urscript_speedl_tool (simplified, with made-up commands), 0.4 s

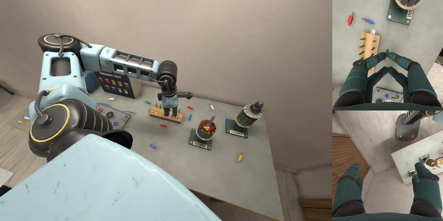R 436 59 -169, 0 100 0, -74 0 67, 112, tips 19 -66 131, 19 66 131, -19 66 131, -19 -66 131. L 26 479 338, 10 99 0, -8 1 -100, 2, tips 19 8 131, 19 -10 131, -19 -5 130, -19 7 130. Base. Head 42 54. Camera 648, 0 81 59, 100 0 0

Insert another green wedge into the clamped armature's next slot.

right: speedl(in_tool([0.000, -0.001, 0.000, 0.00, 0.00, 0.00]), a=5)
right: rq_move(0)
right: set_thumb([0.000, 0.000, 0.000])
right: set_index([0.000, 0.000, 0.000])
right: set_middle([0.000, 0.000, 0.000])
right: set_ring([0.000, 0.000, 0.000])
left: speedl(in_tool([0.172, 0.105, -0.087, 0.04, -0.03, -0.42]), a=5)
left: rq_move(255)
left: set_thumb([0.000, 0.000, 0.000])
left: set_index([0.000, 0.000, 0.000])
left: set_middle([0.000, 0.000, 0.000])
left: set_ring([0.000, 0.000, 0.000])
set_base([0.000, 0.000, 0.000])
set_head([0.00, 0.00])
